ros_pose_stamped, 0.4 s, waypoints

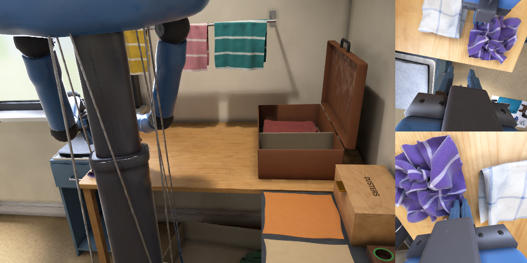R 434 51 774, 0 7 -100, 94 -33 -2, 7. L 509 194 881, -1 -22 -98, -94 33 -7, 35. Base. Camera -1080 -116 1516, 92 -12 -38, -16 -98 -8
right_pose: {position: {x: 0.4344, y: 0.0514, z: 0.7740}, orientation: {x: -0.815, y: -0.579, z: -0.023, w: 0.029}}
right_gripper: {position: 0.0070}
left_pose: {position: {x: 0.5092, y: 0.1937, z: 0.8815}, orientation: {x: 0.573, y: -0.812, z: 0.088, w: 0.068}}
left_gripper: {position: 0.0347}
base: {forward: 0.0000, left: 0.0000, turn_left: 0.000}

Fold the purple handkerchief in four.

right_pose: {position: {x: 0.4338, y: 0.0508, z: 0.7707}, orientation: {x: -0.814, y: -0.579, z: -0.023, w: 0.029}}
right_gripper: {position: 0.0020}
left_pose: {position: {x: 0.5096, y: 0.1937, z: 0.8813}, orientation: {x: 0.574, y: -0.812, z: 0.088, w: 0.067}}
base: {forward: 0.0000, left: 0.0001, turn_left: 0.000}
